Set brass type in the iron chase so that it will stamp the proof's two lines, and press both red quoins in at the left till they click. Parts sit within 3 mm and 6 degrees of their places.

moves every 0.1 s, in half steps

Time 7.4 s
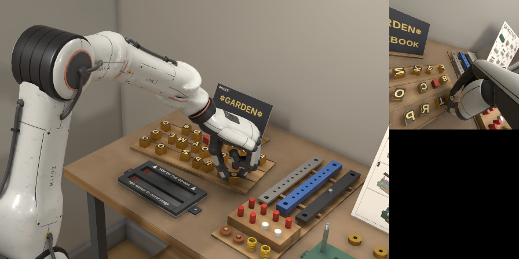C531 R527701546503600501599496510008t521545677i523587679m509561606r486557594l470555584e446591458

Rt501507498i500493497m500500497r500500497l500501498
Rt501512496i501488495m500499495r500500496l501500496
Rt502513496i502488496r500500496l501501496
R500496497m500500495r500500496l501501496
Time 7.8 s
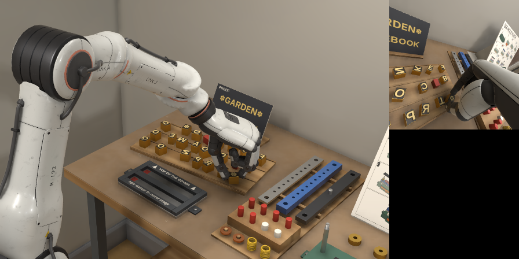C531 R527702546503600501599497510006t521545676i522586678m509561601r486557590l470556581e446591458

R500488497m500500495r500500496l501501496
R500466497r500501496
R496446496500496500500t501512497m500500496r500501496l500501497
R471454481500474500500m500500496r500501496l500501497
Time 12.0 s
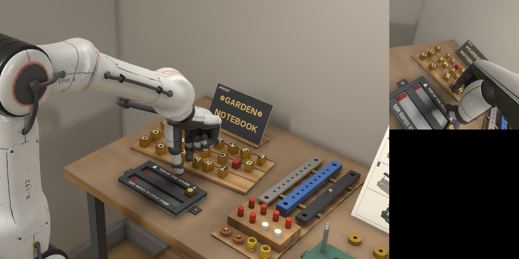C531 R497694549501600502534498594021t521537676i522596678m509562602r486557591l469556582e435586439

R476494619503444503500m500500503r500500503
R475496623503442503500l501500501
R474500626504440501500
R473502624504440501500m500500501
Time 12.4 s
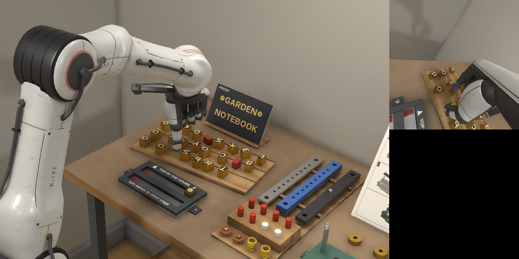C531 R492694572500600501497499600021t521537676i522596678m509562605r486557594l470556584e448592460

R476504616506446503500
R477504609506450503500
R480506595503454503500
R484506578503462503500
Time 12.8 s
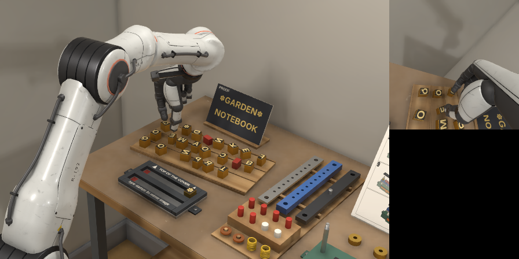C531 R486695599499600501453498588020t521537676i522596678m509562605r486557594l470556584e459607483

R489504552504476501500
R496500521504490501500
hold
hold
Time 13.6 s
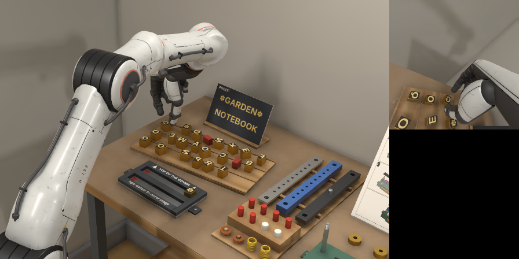C531 R484697606498600503444496583019t521538676i522595678m509562605r486557594l470556584e461614490

R497524500t500504500i500494500
R497520497501500501500t500504500i500494500
R500510497i500494500
Rt500503500i500494500
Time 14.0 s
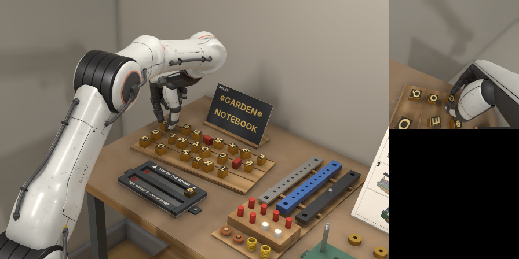C531 R484702607497600503444495583010t522543676i522587679m509562605r486557594l470556584e462615491

R500498497t500504500i501494500
R500498497t500502500i501496499
Rt500506498i501493497m500500497r500500497l500500498
Rt501511497i502488496m500499495r500500496l501500496
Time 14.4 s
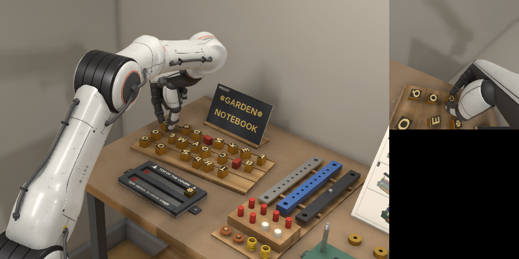C531 R484702607497600504444495583009t521543677i523585678m509562605r486557593l470556584e462615490

R500496497t501512496i501488496r500500496
R500488497t501513497m500500495r500500496l501501496
R500464497m500500495r500500496l501501496
R501446493500504500500r500500496
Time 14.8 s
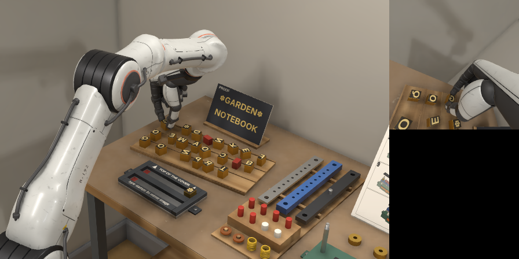C531 R484699607497600504444495583007t521544676i522584678m509562598r486557588l470557579e461614490

R505456468499516499500m500500496r500501496l500501497
R509480438499530499500m500500496r500501496l500501497
R514490414499542499500
R515492401499550499500m500500496r499501496l500501497
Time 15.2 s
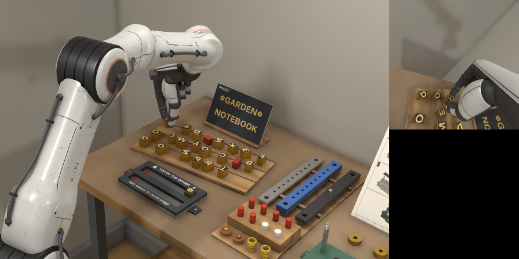C531 R485693598498600503458496591007t521544676i522584678m509562594r486558584l470558575e456602477

R517492394500554500500
R518494384500558500500m500501497r499502498
R518496384499558499500
R517498386497558497500m500502498r500502499l500501499
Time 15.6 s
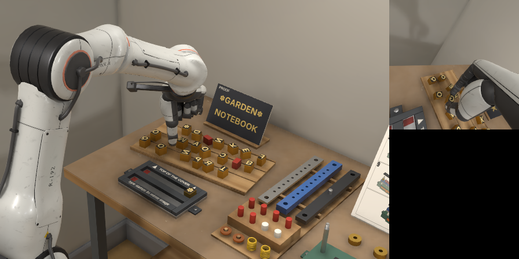C531 R490692571499600505505495600008t521544676i522584678m510563590r486559580l469559573e444589454

R515500398496552499500
R515502410496546499500
R515502421496540499500
R512504427496536499500
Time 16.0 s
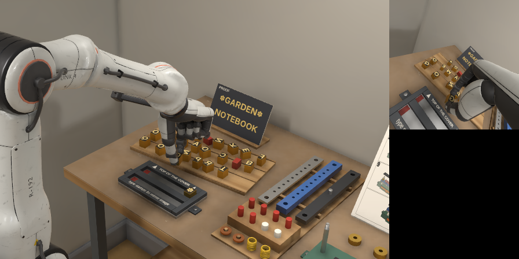C531 R493693551500600505540496591009t521544676i522584678m510564589r486560580l469560572e434586437

R512504432496534499500
R514504434497534497500
R512502441497530497500
R509502452496524499500
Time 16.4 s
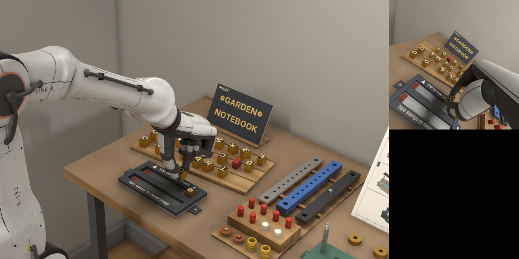C531 R496694537502600505561495579009t521544676i522584678m510565589r486560580l469560572e427586428

R509502469496518499500
hold
R503500497
hold
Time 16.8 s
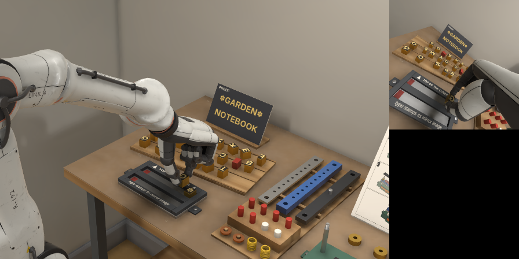C531 R497695533502600503568496574009t521544676i522584678m510565589r486560580l469560572e426586425

hold
hold
R500506500499502501500
R501514501
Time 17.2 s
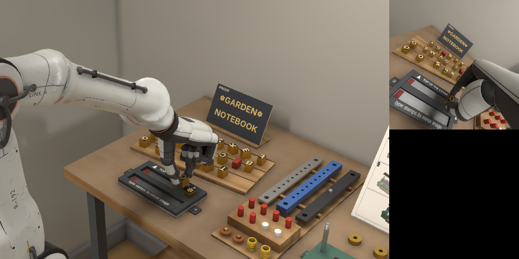C531 R497695533502600502568497573009t521544676i522584678m510565589r486560580l469560572e427586426

R501518501500502503500
R500516500
R500514497500500500500
R500512497
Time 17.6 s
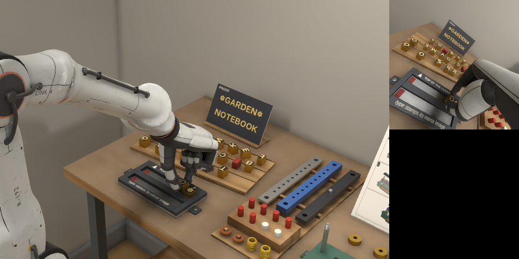C531 R497699534501600502569498573009t521544676i522584678m510565589r486560580l469560572e428586429

hold
R500502500
hold
hold
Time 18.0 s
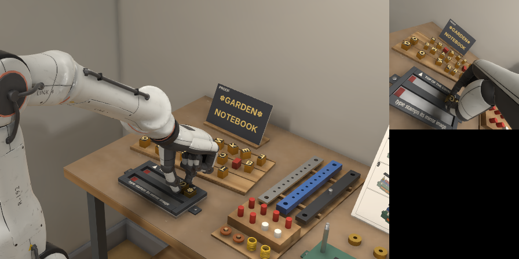C531 R497700534501600502569498573008t521544676i522584678m510564589r486560580l469560572e428586429

R504502496t501509498i501491498
R507504493t500503499i500497499
R504504493t500499500i500501500
Rt500499500
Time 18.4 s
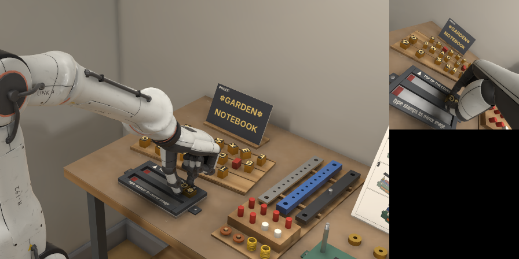C531 R498701533501600502569498573010t522544676i522586678m510564589r486560580l469560572e428586429

R501498499t500498500i500501500
R500494500t500497500i500502499
R500478500t499493500i499507499m500499502r500499502l500499502
R501464507t499493500i499509500m499501505r500496504
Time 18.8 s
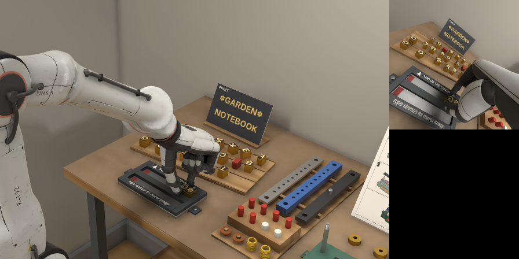C531 R498699533501600502569498573014t521541676i522589678m510564589r486560580l469560572e428586428

R507468535501496499500t500496500m499499507r500498508l501497507
R512482572501492499500m499498511r500499506l502496506
R516490605500488500500m500498509r500500504l501498507
R518494622500486500500t500501500m500501505r500500503l501499506
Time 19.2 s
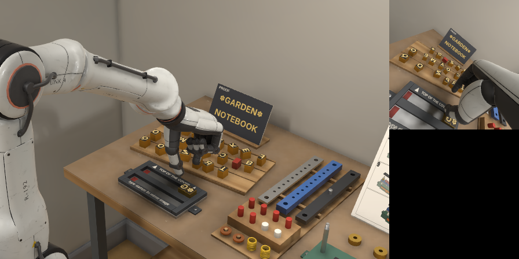C531 R500694547502600502565497576021t521536676i521597678m509562600r486557588l470555580e433586437

R521500628501484499500m500500503r500500503l500501504
R520506623503486500500m500500503r500500503l500500503
R517508606504488499500m500500503r500500503
R513508579504490499500m500500503r500500503
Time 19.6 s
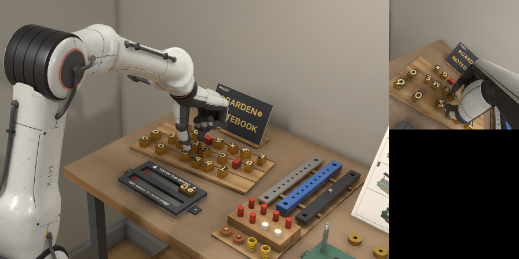C531 R504695574501600501556499583021t521537676i521597678m509562604r486557592l469556584e444591458

R507502541l501500500
R503498511
hold
hold
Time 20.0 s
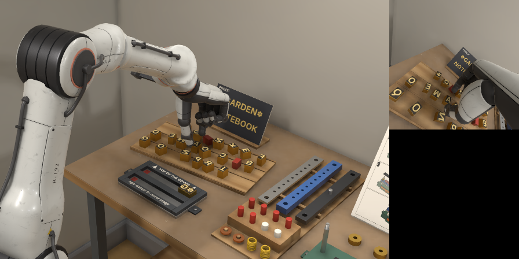C531 R504696580502600502554497584020t521537676i521597678m509562605r486557593l470556585e446592462

hold
R501510499t500502500i500496500
R501520501501502501500t500504500i500494500
R501526501t500504500i500494500
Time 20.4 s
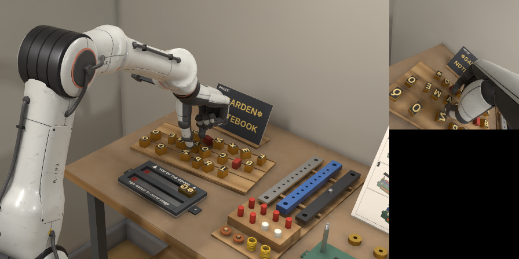C531 R505698580501600503555497584017t521539676i521594678m509562605r486557593l470556584e447593463

R501520499503500500500t500504500i500494499
R500512497t500504500i501494500
R500502497i501494500
Rt500503500
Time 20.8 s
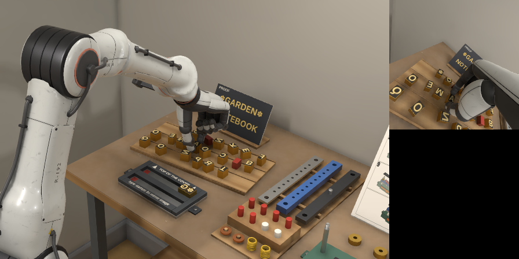C531 R505702580501600504555496584009t522543676i522587679m509562606r486557593l470556584e447593464

Rt499500500i500498499
Rt500505499i500495498m500500498r500500499l500500499
Rt501510497i501490497m500499495r500500496l500500496
Rt502513497i502488497l501500496
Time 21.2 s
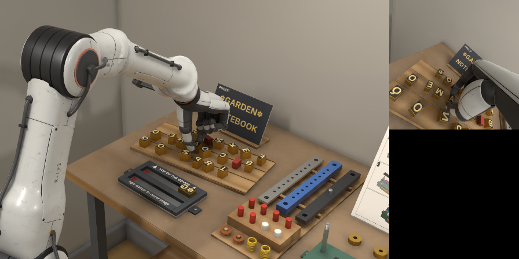C531 R505702580501600504555496584008t521544676i522585678m509562604r486557592l470556583e447593464

R500490497m500500495r500500496l501501496
R500466497t501512497m500500495r500500496l501501496
R499444493i501488496r500500496
R489454463499504499500m500500496r500501496l500501497
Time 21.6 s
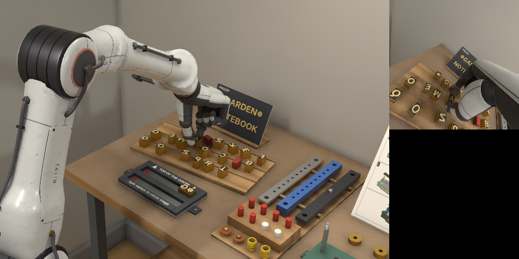C531 R505696580501600504555496584007t521545676i523585678m509562598r486557587l470557578e446592462

R480476428497508500500m500500496r499501496l500501497
R471490399497510500500
R467494384500512500500m500500496r499501496l500501497
R466500377500512500500m500500496l500501497
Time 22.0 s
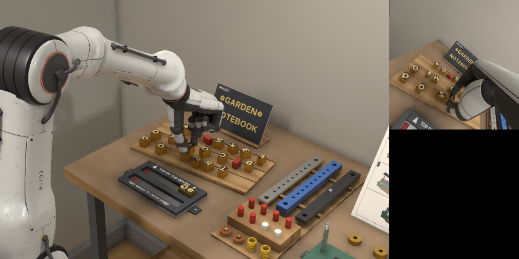C531 R499692560502600504561495579007t521544676i522584678m509562593r486558582l469558575e437587445

R468508378497512500500
R471512399496512501500m500501497r500502498l500501499
R478512423496508501500
R488508456496504501500
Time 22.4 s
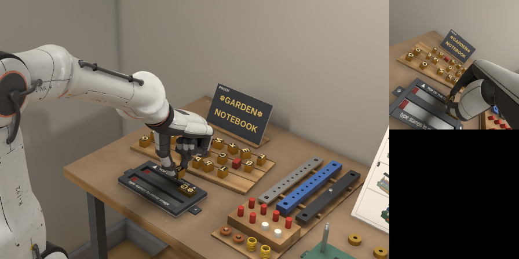C531 R494694539503600504567495574008t521544676i522584678m510563589r486560580l469559572e428586427

R496504484
hold
hold
hold
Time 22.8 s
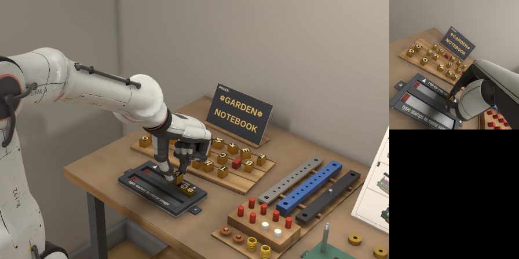C531 R493695537502600503567496574008t521544676i522584678m510563589r486560579l469560572e427586426

R500506497501502501500
R501514499
R500518500
R499516499
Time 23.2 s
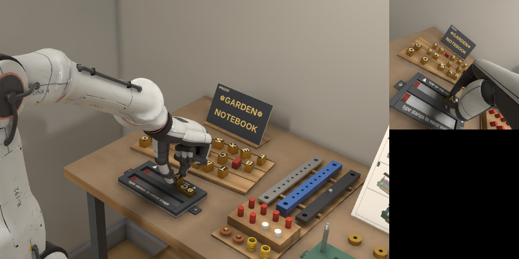C531 R493697537502600503568496573008t521544676i522584678m510563589r486560579l469560572e428586428

R499516499
R501512499
R501506499
hold
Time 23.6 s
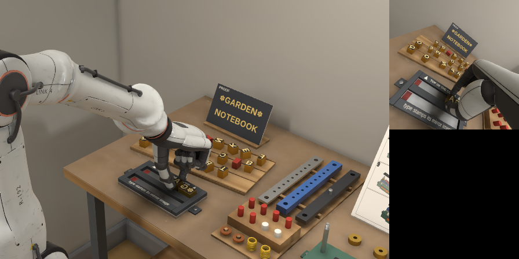C531 R493700537502600503568496573008t521545676i522585678m510563589r486560579l469560572e429586429

hold
R501502496t501509498i501491498m500501500r500501500
R504506493t500503499i500497499
R506504494t500499500i500501500m500499500r500499500
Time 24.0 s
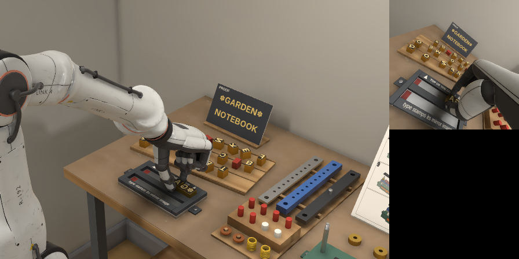C531 R494701536502600504568496573008t522545676i522585678m510564589r486561580l469560572e429586429

R503502497500502500500t500498500m500499500r500499500
R501500499t499498500i500501500
R500494497t499497500i499502500
R501478499t499493500i499507499m500500503r500500502l500499502
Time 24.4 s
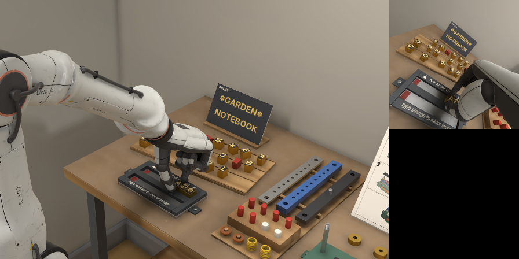C531 R494701536502600503569496573011t522542676i522587678m510563589r486560580l469560572e429586429

R504464504t500493500i500509499m500499506r500497504l500500504
R521466524500506500500t500496500i500507500r500498508l500499505
R540480547499512501500m499499510l501497508
R559494569497516500500t500501500r500500504
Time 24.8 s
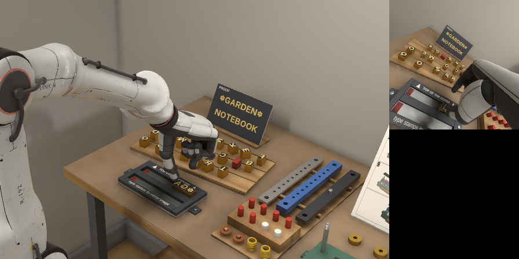C531 R497695540502600504571496570021t521536676i522596678m510562595r486557586l468559577e431586432

R564500577499518499500m499501506r500500503l501499503
R557506570500516497500m500500503r500500503l501500502
R546508553500512497500m500500503r500500503l501500502
R525506526m500500503r500500503
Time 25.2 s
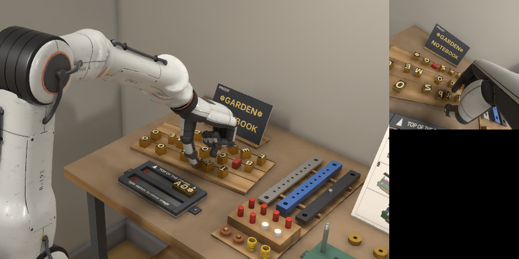C531 R510696556502600501579498561020t521537676i522597678m509561603r486557591l470556583e440588450

R510500507503502497500m500501503r500500503l500499502
hold
hold
hold
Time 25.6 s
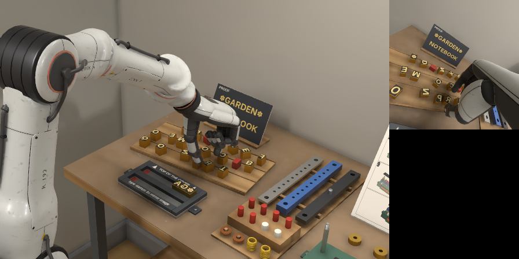C531 R512696558503600502580497560020t521537676i522597678m509562605r486557594l469555585e441588451

R500510500503502500500t500504500i500494500
R501520501
R501524499t500504500i500494500
R501520499t500504500i500494500
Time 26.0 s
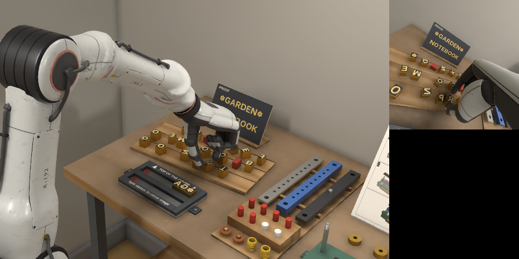C531 R512700558502600503580496560014t521541676i522591678m509562605r486557594l469555585e442589452

R500514497i500494500
Rt500503500i500494500
Rt500503500i500499499
Rt500501500i501496499
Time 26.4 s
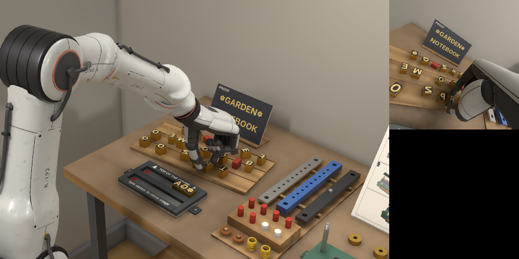C531 R512702558502600503580496559009t522543677i522586679m509562606r486557594l469555585e442589453

Rt500506499i501492498m500500497r500500498l501501498
Rt501510497i502487497m500499495r500500496l501501496
R501496499t501512496i502487496r500500496
R501490499t501514496i502487496m500500495r500500496l501501496
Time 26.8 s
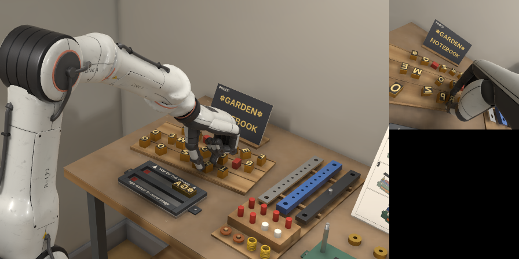C531 R512702558503600503580496559007t521544676i523584678m509561602r486557590l470556582e442589453

R500466497m500500495r500500496l501501496
R494446494r500500496
R473452478500494500500t501513497m500500496r500501496l500501497
R448476458497486500500m500500496r499501496l500501497
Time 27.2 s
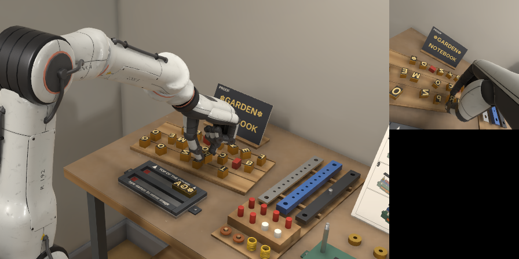C531 R510693556503600503579496561007t521544676i523584678m509562597r486557585l470557577e439587447

R426494438497482500500
R416502431500480500500m500500496r499501496l500501497
R423508438501482501500
R443512453500486503500m500501497r500502498l500501497
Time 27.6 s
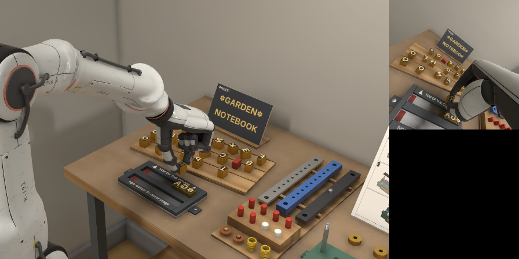C531 R495693544504600503571495570007t521544676i523584678m509562592r486558582l469559574e430586430

R469510474497492503500
R489504491m500502498r500502499
hold
hold
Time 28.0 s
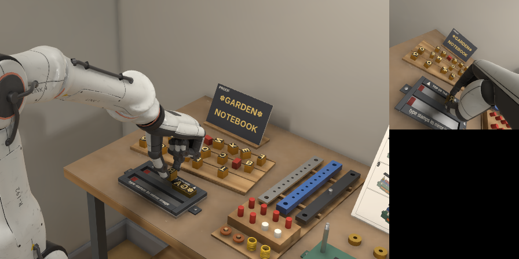C531 R490695540503600503568496574009t521544676i523584678m510564590r486560580l469559572e428586427

hold
R500508500500502503500
R501516501500506503500
R501518501
